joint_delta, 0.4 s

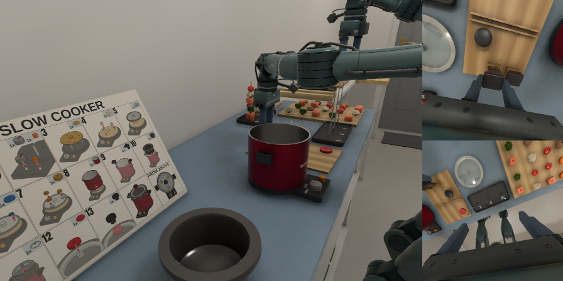R joints 111 27 -87 99 -69 99 -106, 415 -73 286, 0 0 -100, 0 -100 0, 110. L joints 85 30 -90 70 86 -87 -132, 567 193 83, -1 1 -100, -14 99 1, 41. Torso joints 412. Base. Camera 73 949 399, 66 -64 -38, -71 -70 -4

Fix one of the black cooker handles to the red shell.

R500500500501500500500500 L514502508504507481501490 B500500500
